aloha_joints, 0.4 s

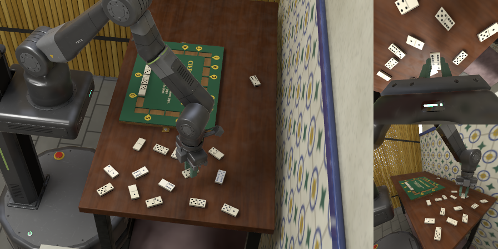R joints 16 55 81 0 44 -54, 561 -216 69, 0 0 -100, 61 -79 0, 23. Torso joints 480. Base. Camera 658 -1175 1373, -8 66 -75, 99 13 1
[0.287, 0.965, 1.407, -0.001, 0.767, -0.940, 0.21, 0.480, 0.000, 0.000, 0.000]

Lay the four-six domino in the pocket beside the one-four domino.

[0.132, 0.854, 1.605, -0.002, 0.687, -0.922, 0.14, 0.480, 0.000, 0.000, 0.000]
